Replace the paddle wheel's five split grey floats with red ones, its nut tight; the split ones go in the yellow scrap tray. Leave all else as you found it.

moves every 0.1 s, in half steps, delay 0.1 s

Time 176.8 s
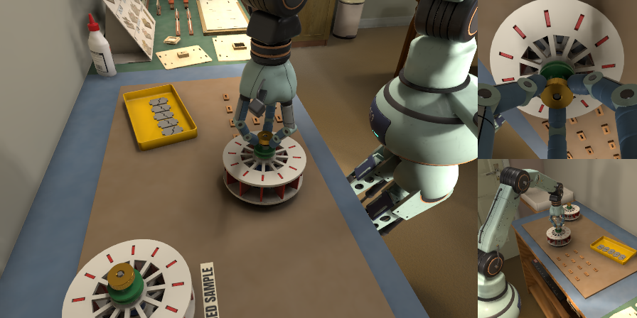C541 R512586365500600500446500584023t500480646i517510646m483510646e572485414

R499500502502620501500
R502500501502618501500
R500500500500618500500
R500500500500610500500
R500500500502570501500
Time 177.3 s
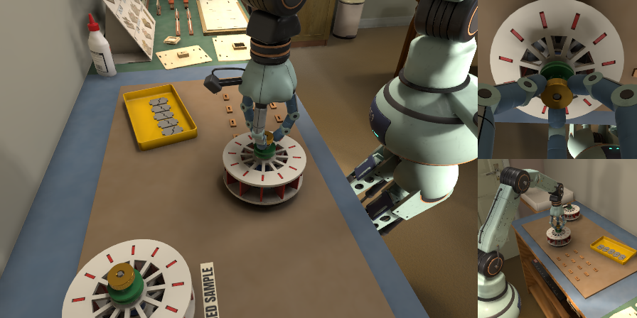C541 R512586365501600500549500587023t500480646i517510646m482510646e572485414

hold
R500500500500504500500
hold
Rt500510496i488494495m512492494
Rt500503498i496498498m504497498
Rt500499500i501500500m499500500
Rt500497500i503502500m497501500
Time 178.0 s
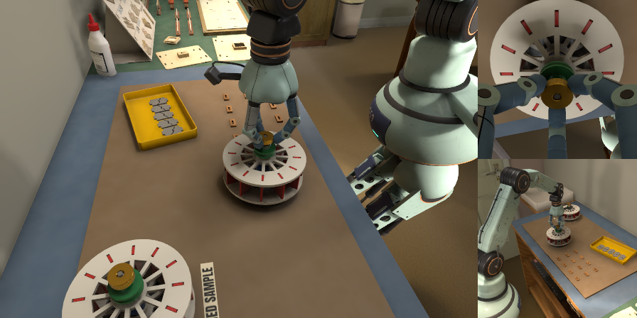C541 R512586365500600500559500581026t500479646i518510646m481511647e572485414

Rt500496500i503502500m497502500
R500500500
Ri502501500
Rt500499500
R500500500500492500500
R500500500500450500500
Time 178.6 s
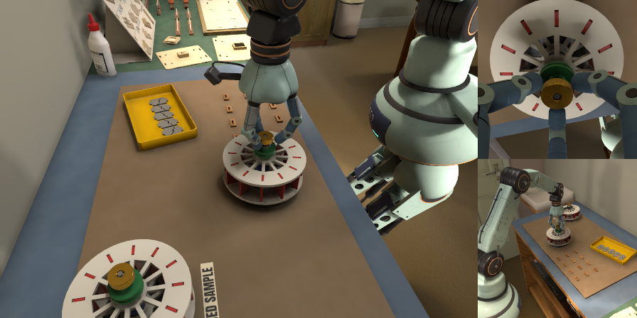C541 R512586365500600500559500581033t500475646i521512646m478512647e572485414

R500500500500406500500i501500500
R500500500500386500500
R500500500498380499500
R500500500498380499500
R500500500500380500500
